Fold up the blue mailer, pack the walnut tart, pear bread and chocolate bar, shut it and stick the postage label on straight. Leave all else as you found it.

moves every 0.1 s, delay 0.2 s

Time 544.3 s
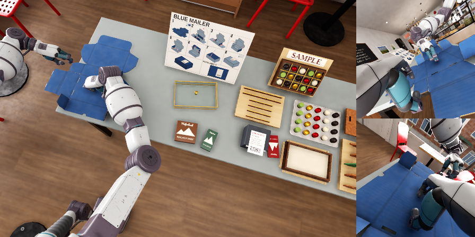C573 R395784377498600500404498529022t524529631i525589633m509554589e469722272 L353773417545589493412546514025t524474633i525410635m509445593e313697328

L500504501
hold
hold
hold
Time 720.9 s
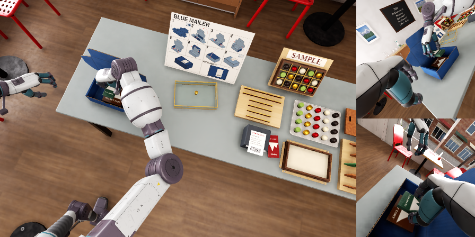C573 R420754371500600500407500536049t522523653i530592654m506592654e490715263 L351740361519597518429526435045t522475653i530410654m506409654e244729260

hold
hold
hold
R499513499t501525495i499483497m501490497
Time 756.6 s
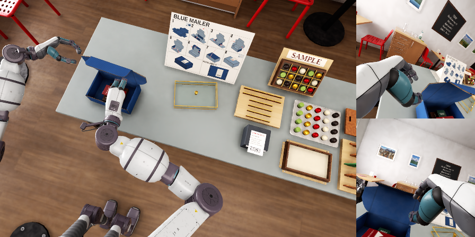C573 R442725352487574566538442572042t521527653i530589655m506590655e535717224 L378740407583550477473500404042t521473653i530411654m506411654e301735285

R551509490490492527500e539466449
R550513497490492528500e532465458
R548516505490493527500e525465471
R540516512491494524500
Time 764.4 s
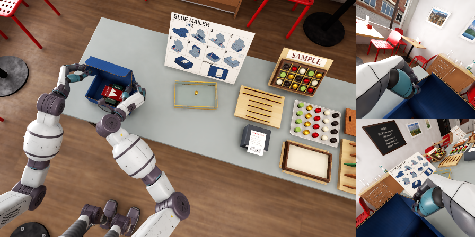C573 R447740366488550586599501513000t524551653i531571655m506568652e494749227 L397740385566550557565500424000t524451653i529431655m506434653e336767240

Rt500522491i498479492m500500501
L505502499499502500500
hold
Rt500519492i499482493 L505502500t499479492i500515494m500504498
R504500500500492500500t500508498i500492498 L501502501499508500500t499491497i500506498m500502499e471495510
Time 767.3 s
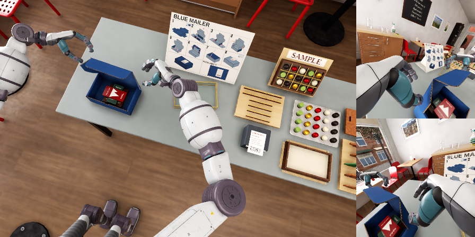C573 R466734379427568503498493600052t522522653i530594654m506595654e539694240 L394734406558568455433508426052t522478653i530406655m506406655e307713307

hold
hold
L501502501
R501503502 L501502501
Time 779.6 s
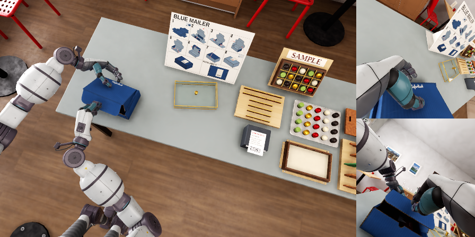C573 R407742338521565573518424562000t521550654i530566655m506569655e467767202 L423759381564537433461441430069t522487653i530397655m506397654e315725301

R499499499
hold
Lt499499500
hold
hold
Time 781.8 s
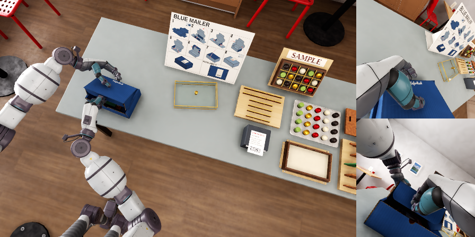C573 R408753350521564574517423562000t521550654i530566655m506566653e467766206 L423757380565537433461441429070t523486653i530397655m506394654e314725301

Rm499512504 Lm500506500
Lt496501500m499507500
Rm499508501 Lt495501500
Rm499504500 Lt494501500m499507500
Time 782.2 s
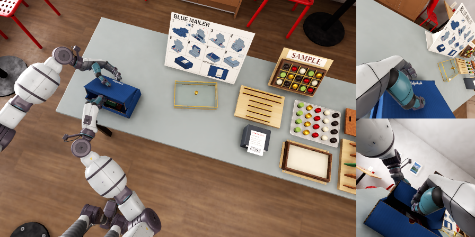C573 R408754350521564574517423562000t521550654i530566655m506572656e467766206 L423757380565537433461441429070t524486653i530397655m506395655e314724301

Rm499500499 Lm500508500
R501502502m500498499 L500503497502501500500t493501500m500508499
R500503500m500496500 L500502496506501499500m500508499
R500504497m501496501 L500502495510501499500t492500499
R499505496 L500503494510501499500m500508499
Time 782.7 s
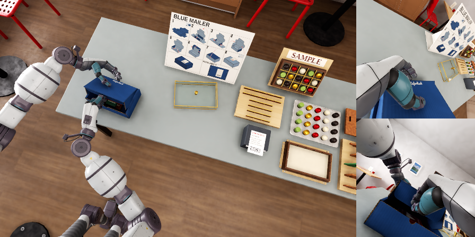C573 R408754350521564574517423562000t521550654i530566655m505567653e467766206 L423757380564538434461442429070t524487654i530397655m506396655e313725300

R499505496m501505503 L500503494509502499500
R499505497m501512504 L499505495509502499500t493500499
R498504498m500511504 L499505495509502499500
R498503498m499510503 L499506495508501499500t492500500m501505499e490503493
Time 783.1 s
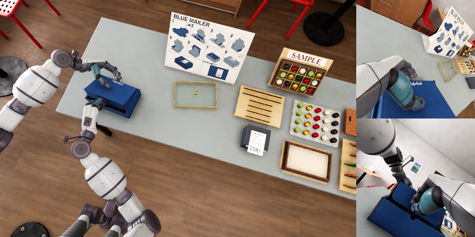C573 R407756348521565573518424562000t521550654i530566655m507562653e466767204 L423757379564546438458454422069t523487653i530397655m505399655e310727298

R499502499m498510503 L499506495506501499500t490500500m501504498e491503494
Rm497510502 L499506496504500500500
Rm497510503 Lt489500499
R502498502m497511504 Lm500503499
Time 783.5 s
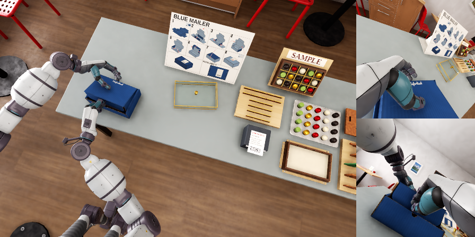C573 R406758347520565573518424562000t521550654i530566655m506565653e466767203 L422757379564549441456460419068t524486653i530397655m506399654e308727297

Rm498513505 Lt488500499
Rm500513505 Lm499503500
Rm501513505 Lm499502500
R500498500m502513505e504499502 L500506497503501500500t487501499
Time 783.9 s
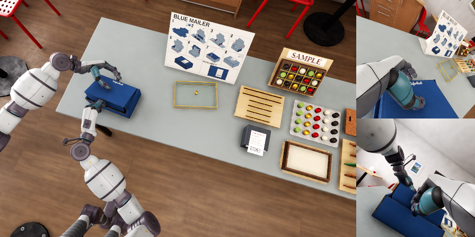C573 R406758347520565573517424562000t521550654i530566655m505567653e466767203 L422757379564550442457460419068t524486653i530397655m506399654e307727297

R497497493m502513505 L500505495507501499500
R496494484m502511504 L500505494510501499500t487501499m500502500
R499489474m501505502 L498506494512501498500
R506483469m499495498e513500479 L498505494513501497500
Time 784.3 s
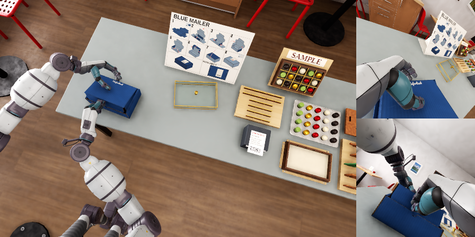C573 R406757344520565573518424562000t521550654i530566655m507575657e467767201 L423758378564552444456465417068t519486653i530397655m506399654e306728295

R516481467m498491497e521498478 L498506494514501497500t497500499
R524482471m499492497 L499506495513501498500t499501500m500501501
R529487478m499495498 L499507496511501498500t500501500
R527491485 L499507497509501498500t502501500m500500501
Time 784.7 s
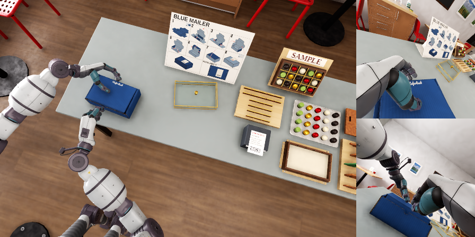C573 R410750332520565574517424562000t521550654i530566655m506572656e474767191 L422759377565560453454482413068t514487653i530397655m506398654e302731289

R516495493 L499508497506500498500t502501500
L499508498504500498500t502500500
L500508498t501500500
Lm500501499
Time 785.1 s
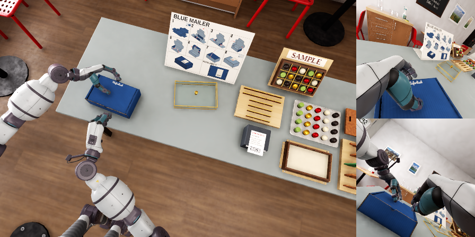C573 R418747326520565573518424562000t521550654i530566655m505569655e479766187 L422761376567563460453493412070t521488653i530397655m506398655e300733286

Lt497499500
hold
hold
R521500493t500500499i500500499m500498500e524494491 L502497501t495498500
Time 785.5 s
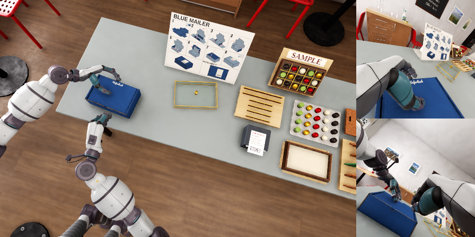C573 R418747326520565573518424562000t521550654i530566655m505569655e479766187 L421761376567562459453493412070t523488653i530397655m506398654e300734286

R543499485t500496499i500507501m500501500e543486478 L503490503m500501500
R556498481t500493500i500509501m500505500e552481470 L502486504
R555498480501499500500t500490500i500510500m500509500e549478468 L500486503t501500500m500499500
R553500480501500499500t500489500i500509499m500511500e548476467 L498491501503503501500t502501500
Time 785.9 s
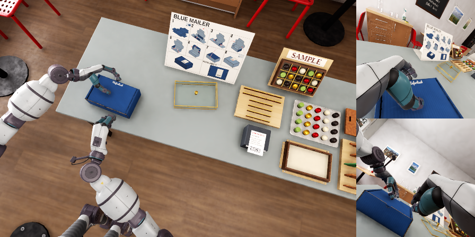C573 R429747322520565573518424562000t521548653i530569656m505568654e493761179 L422759377567562460453494412068t519486653i530397655m506398654e300733287

R551499481t501488500i500510499m500511500e546472468 L497489502505507501500t503501500
R551499482501501499500t501488500i500511499m500511500e544469468 L497488504508511501500
R552500481i500508500e542466467 L498490503509514502500
R553501481501501500500e541463467 L497492502510515503500
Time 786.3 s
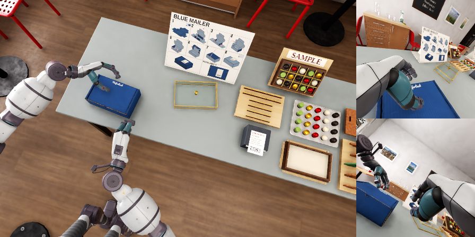C573 R452746313520564574517423562026t521535653i530581655m505581654e512749165 L421754378564565459447498415069t521487653i530397655m506397654e301730290

R553499481e539460468 L496490502510515502500
R552499482501501499500e537457469 L493493502510515502500
R551499482501501499500e534455471 L493494502510515502500
R552499482e532451473 L492494502510515503500
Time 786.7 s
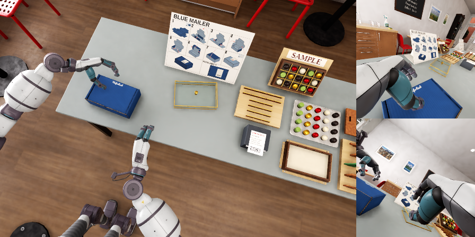C573 R474747305521563575517422561038t522529653i530587655m505587654e529732151 L419750378553573457431508429069t521487653i530397655m506397654e304727295

R552501481501500500500e530449475 L492496500510515503500
R552499482e528447479 L492496500510515502500
R551500482501501499500e526446483 L491498500510515502500
R552499482e524443488 L491497501510515503500
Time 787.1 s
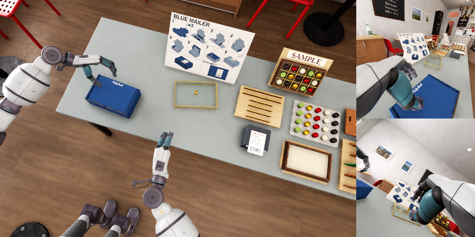C573 R497747296521562576517422560038t522529653i530587655m505587654e542710140 L415748379541581459417516447069t521487653i530397655m506397654e305723299

R552500482501501499500e523441493 L491499501510515503500
R552501482e523437500 L492500500510515503500
R552501483501501500500e522436508 L491501499509514503500
R548500485e521435519 L492498500509513502500
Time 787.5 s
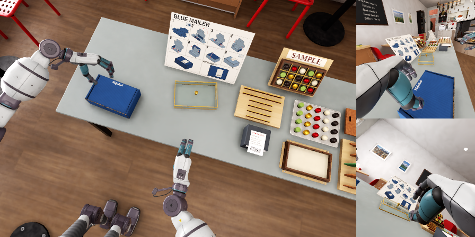C573 R519746288522561576517421558038t522529653i530587655m505587654e552684137 L411748380530588464407520469069t521487653i530397655m506397654e307720302

R544502485501501499500e520435532 L492500500508513502500
R543501485e517435542 L492499500508513502500
R547501484500502499500e512441543 L491499500509513503500
R552501483501502499500e506452534 L491500499510514503500
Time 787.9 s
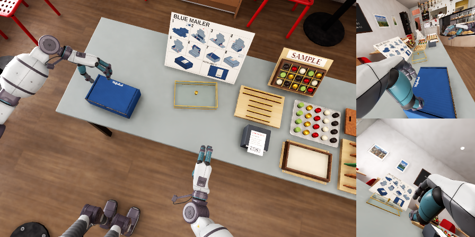C573 R539746280522559577517420557038t522529653i530587655m505587654e561655150 L407748380522593472402520490069t521487653i530397655m506397654e308717305

R555502482 L491500499510514503500
R555505484501502499500 L491498499510514502500
R556510489 L491499499510515502500
R555516493e500514491 L490500498510515503500
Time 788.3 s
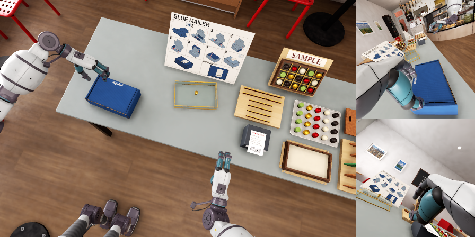C573 R560746273522558578517419556038t522529653i530587655m505587654e563640161 L403748380514597482402516512069t521487653i530397655m506397654e308714307

R554519499e498529482 L490499499510515503500
R547521503501501499500e496541473 L492499499508512502500
R535517504e494544469 L496497500504506501500
R525515503e492542470
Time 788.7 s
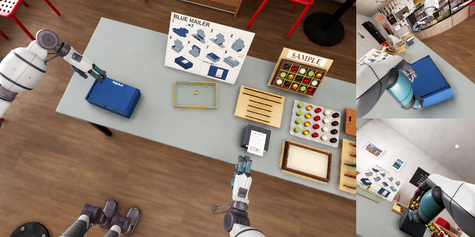C573 R582753271523558578517419556038t522529653i530587655m505587654e562650154 L399748380509599495407510535069t521487653i530397655m506397654e306712308

R521511505500502499500
R519512503499503499500e493531486
R511507502e497515495
R504502501500501499500e499505499
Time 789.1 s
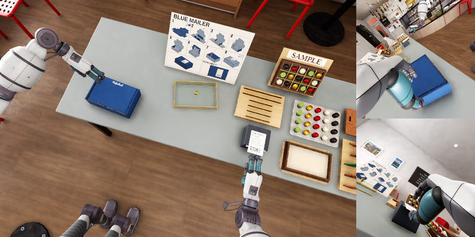C573 R593760272525558578517418555038t522529653i530587655m505587654e559666144 L398747380508600496408509538069t521487653i530397655m506397654e306711308

hold
L500500500
R500501500
R502503503e500503502
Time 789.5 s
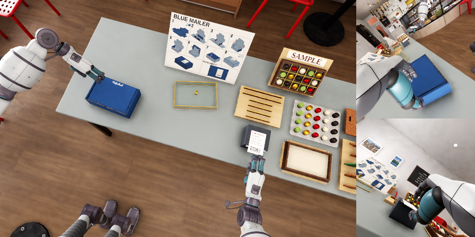C573 R595761272527558577517418555038t522529653i530587655m505587654e558667143 L398747380508600496408509538069t521487653i530397655m506397654e306711308

R504505506500501500500e501505506
R505505509500501499500e500509505
R504505509500502499500e498513501
R504504511500502499500e497516500
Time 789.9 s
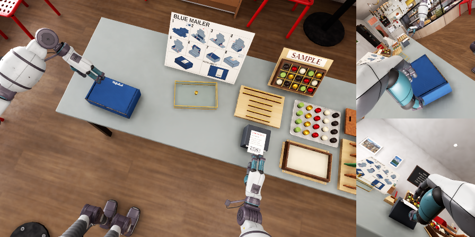C573 R596762274527558577517418555038t522529653i530587655m505587654e559670145 L398748380508600496408509538069t521487653i530397655m506397654e306711308

R505506515500503498500
R506506520500504497500
R507504523
R506502520
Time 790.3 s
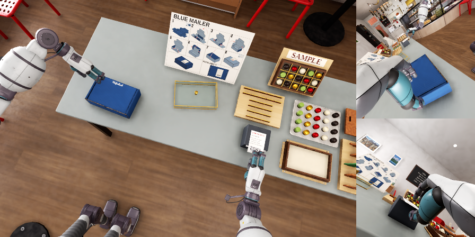C573 R598765280531557576517418554038t522529653i530587655m505587654e557680145 L398748380508600496408509538069t521487653i530397655m506397654e306711308

R503501511
hold
hold
R500500499
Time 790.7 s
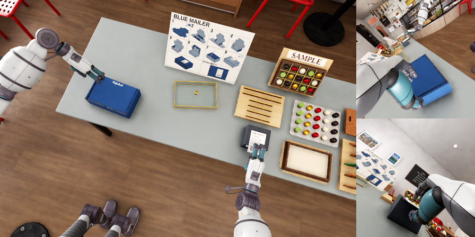C573 R600766287533557576517418554038t522529653i530587655m505587654e555686146 L398748380508600496408509538069t521487653i530397655m506397654e306711308

hold
hold
hold
R501500499
hold
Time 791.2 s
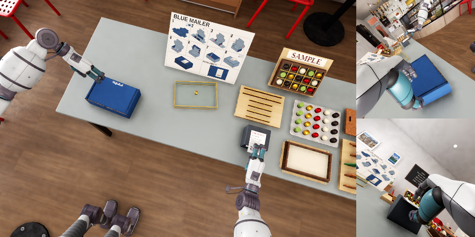C573 R600766287533557576517418554038t522529653i530587655m505587654e555685146 L398748380508600496408509538069t521487653i530397655m506397654e306711308

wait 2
Rt500504500i500496500m500497500
Rt500506500i500494500m500495500
Ri500494500
Rt500505500i500494500m500495500
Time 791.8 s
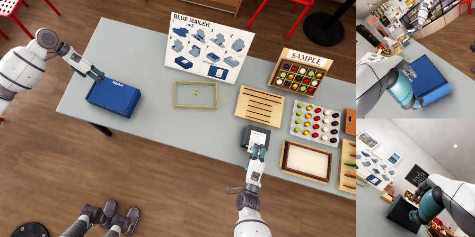C573 R600766286533557576517418554032t522532653i530584655m505584654e555685146 L398748380508600496408509538069t521487653i530397655m506397654e306711308

Rt500504500i500494500m500495500
Rt499504500i500494500m500495500
Rt499504500i500494500m500495500
Rt500504500i500494500m500495500
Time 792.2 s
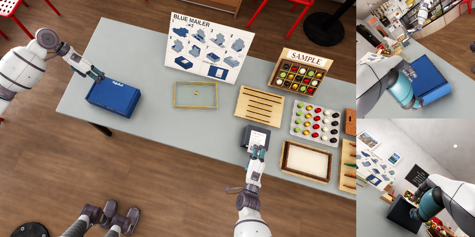C573 R600766286533557576517418554020t522537653i530577655m505578655e555685146 L398748380508600496408509538069t521487653i530397655m506397654e306711308

Rt500504500i500494500m500495500
Rt500505500i500493500m500495500
Rt500505500i500493500m500495500
Rt500505500i500498499m500495500
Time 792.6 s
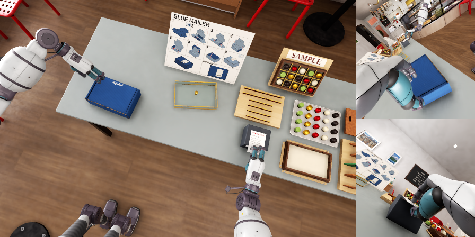C573 R600766286533557576517418554010t521541653i530570655m505573655e555685146 L398748380508600496408509538069t521487653i530397655m506397654e306711308

Rt500506500m500495500
Rt500502499i500495498m500499499
Rt501507497i499489497m501498498
Rt502513495i499485496m501496497
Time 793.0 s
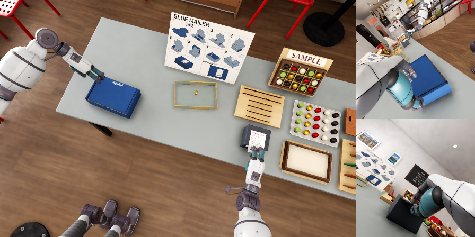C573 R600765286533557576517418554003t521545654i530569655m505568655e555685146 L398748380508600496408509538069t521487653i530397655m506397654e306711308

R500502501t502517494i499484495m501495498
R500503500499500500500
hold
Rt502514495
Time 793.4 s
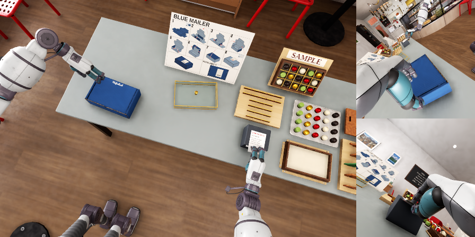C573 R600765286533556576517417554000t521548652i530566656m506566653e555685146 L398748380508600496408509538069t521487653i530397655m506397654e306711308

hold
R499502498
R497495491i499486494
R495486484i499485494
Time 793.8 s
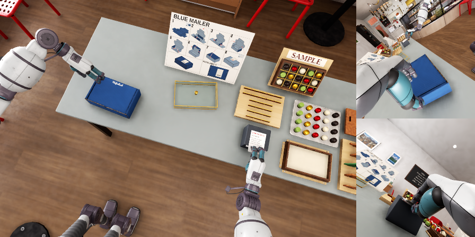C573 R600764286533556576517417554000t521548652i530566656m506566653e556685146 L398748380508600496408509538069t521487653i530397655m506397654e306711308

R492475476
R491467475
R490463477i499489496m500496498
R491468483
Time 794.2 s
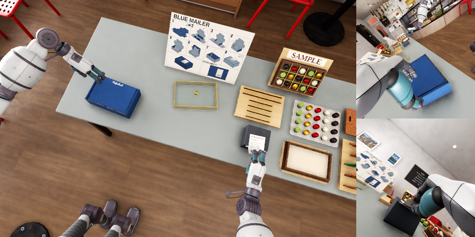C573 R598757279533557576517418554000t521549652i530563655m506566654e560664146 L398747380508600496408509538069t521487653i530397655m506397654e306711308

R496482492499500500500
hold
R501500500
hold
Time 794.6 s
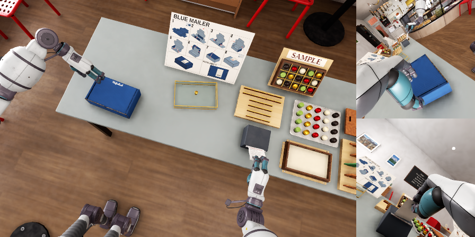C573 R595747273533557575517418555000t521548652i529563655m506566653e562646153 L398748380508600496408509538069t521487653i530397655m506397654e306711308

hold
hold
R498499501
hold
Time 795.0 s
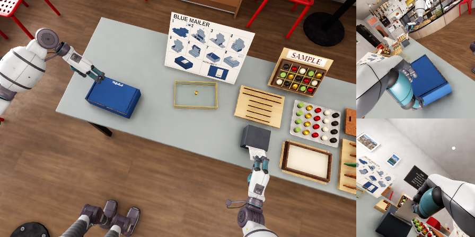C573 R596746273533557575517418555000t521548652i529563655m506566653e562646153 L398748380508600496408509538069t521487653i530397655m506397654e306711308

hold
hold
R485485499 L502500501t500497500i500503500m500503500
R469471500 L503501502t500494500i500505500m500505500
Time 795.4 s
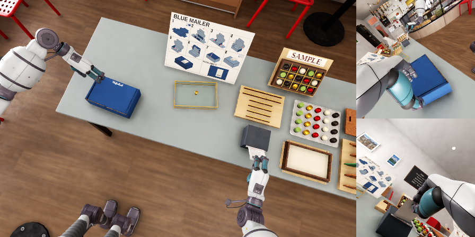C573 R595746273533557575517418555000t521548652i529563655m506566653e562646153 L398748380508600496408509538069t521487653i530397655m506397654e306711308

R457470507500500500500 L503500503i500505500
R451483514 L502502503t500495500i500505500m500505500
R449493519501500500500 L502500502t500496500i500505500m500505500
R450498520 Li500505500m500505500
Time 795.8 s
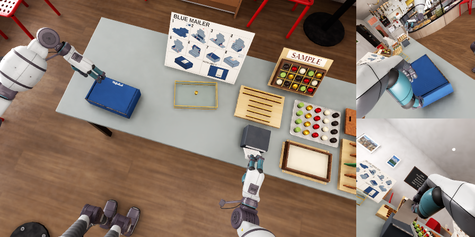C573 R579736276533557575517418555000t521548652i529563655m506566653e562634157 L399748381508600496408509538058t522481653i530403655m506402654e308711309

R451500520502500500500 Lt500497500i500505500m500505500
R450498522 Lt500496500i500505500m500505500
R449499522502500500500 Li500505500m500505500
R449499521502500499500 Lt500496500i500505500m500505500
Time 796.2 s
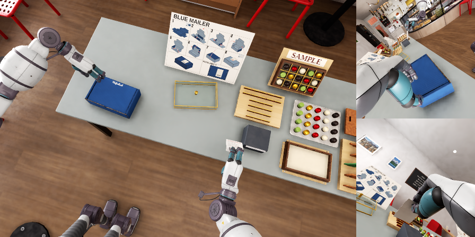C573 R558736286534555576517417553000t521548652i529563655m506566653e562649151 L400748381508600496408509538048t522478653i530409655m506409654e308711309

R450499521 Lt500496500i500505500m500505500
R450499521502499500500 Lt500496500i500505500m500505500
R450499521502499500500 Lt500496500i500505500m500505500
R450500521502500500500 Lt499496500i500505500m500505500
